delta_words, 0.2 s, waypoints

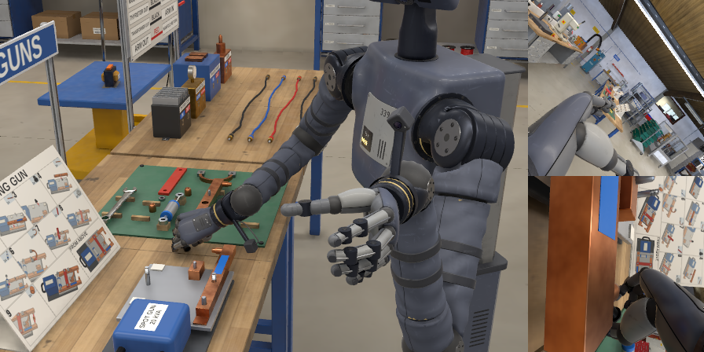R -197 860 1505, -34 72 60, -87 0 -50, 20, tips 15 22 124, 15 72 125, 6 43 74, -10 40 66, -21 39 60. L 53 371 690, -92 -4 -40, -40 11 91, 96, tips 15 12 123, 21 -106 124, 4 -106 125, -13 -107 122, -28 -104 102. Base. Camera 872, 0 41 91, 100 1 0

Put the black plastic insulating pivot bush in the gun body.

R left 1 down 3 away 2t500500500i499499500m500500500r500500499l501500499 B500500500
